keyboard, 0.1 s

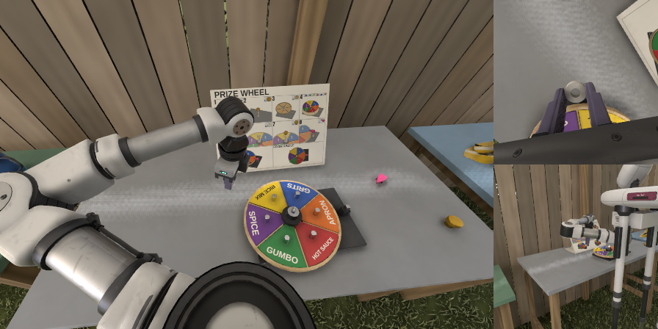R -48 435 338, -10 99 4, 30 0 95, 26. Base. Camera 548, 0 73 68, 100 0 0

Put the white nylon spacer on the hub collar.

> d23 r4 s10 x12
